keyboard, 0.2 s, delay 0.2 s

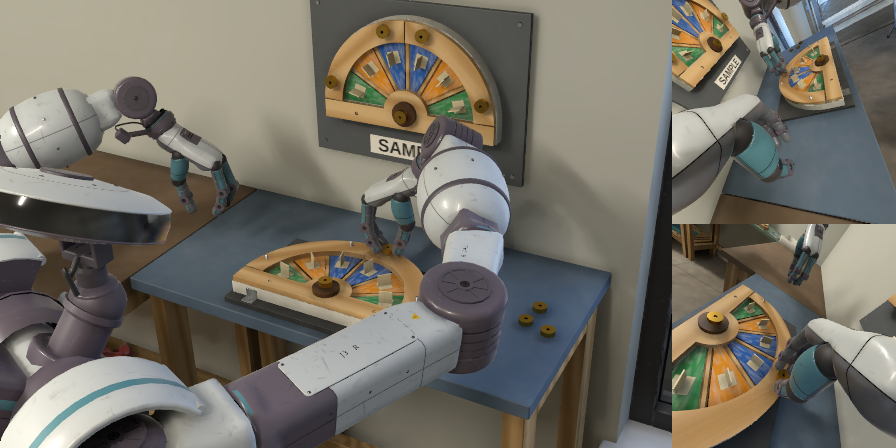R 58 844 1462, -2 100 0, -83 -1 56, 16, tips 22 38 153, 34 75 154, 8 75 154. L -302 806 1586, 0 100 1, -99 0 10, 32, tips 22 -32 154, 34 -84 155, 9 -84 155. Camera 1755, -2 48 88, 100 5 0

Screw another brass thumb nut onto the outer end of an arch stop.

R> a1 e12 x15
